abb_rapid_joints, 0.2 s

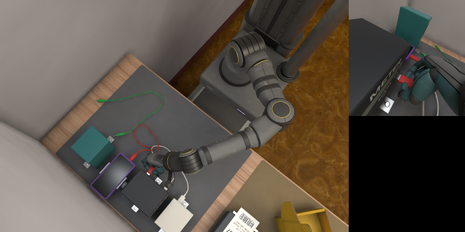R joints -63 82 -88 93 58 53 78, 584 0 42, 41 5 -91, 1 -100 -5, 5, tips 13 26 90, 15 50 92, 6 38 52. Torso joints 518. Base. Camera 649 143 1158, -24 -18 -96, -64 77 1
MoveAbsJ [-63.3,81.8,-87.6,92.5,57.8,53.3,77.8], vmax, fine, tool0;
g_MoveTo 5.4;
Set_thumb [13.0,26.0,90.1];
Set_index [15.1,49.7,92.2];
Set_middle [5.7,38.2,52.4];
Set_torso [518.2];
Set_base [0.0,0.0,0.0];

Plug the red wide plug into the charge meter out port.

MoveAbsJ [-61.8,83.3,-88.3,89.2,56.9,55.9,82.9], vmax, fine, tool0;
g_MoveTo 0.0;
Set_thumb [17.1,43.0,81.1];
Set_index [18.9,32.8,81.3];
Set_middle [5.7,37.7,52.7];
